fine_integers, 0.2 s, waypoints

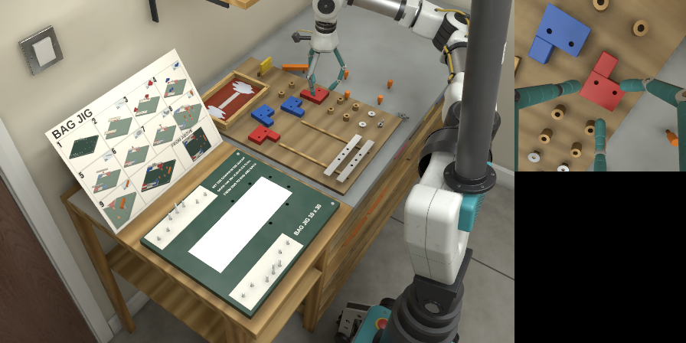R 548 -444 61, 0 0 -100, -7 -100 0, 58, tips 0 -35 199, 31 17 199, -32 18 199. Base. Camera 56 705 1004, 36 -57 -73, -85 -53 -1
54827,-44358,6104,-31373,1037,-32,5837,0,-3514,19924,3060,1750,19916,-3151,1814,19933,0,0,0

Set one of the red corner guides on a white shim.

54823,-44296,5546,-31374,1037,-33,4714,0,-2914,19824,2360,1350,19816,-2351,1414,19833,0,-20,2
